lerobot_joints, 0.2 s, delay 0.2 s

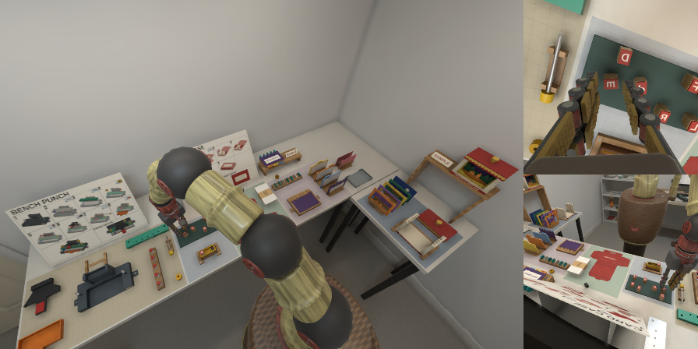R joints -22 40 27 78 0 34 1, 627 239 71, 1 0 -100, 35 -94 0, 29. Torso joints 319. Camera 46 155 1007, 55 -34 -76, -52 -86 1
{"j1.pos": -21.8, "j2.pos": 40.0, "j3.pos": 27.2, "j4.pos": 78.3, "j5.pos": 0.0, "j6.pos": 33.8, "j7.pos": 1.0, "grip.pos": 22, "t1.pos": 319.4}

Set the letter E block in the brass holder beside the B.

{"j1.pos": -21.8, "j2.pos": 41.2, "j3.pos": 27.6, "j4.pos": 77.6, "j5.pos": -0.1, "j6.pos": 32.9, "j7.pos": 1.0, "grip.pos": 22, "t1.pos": 319.4}
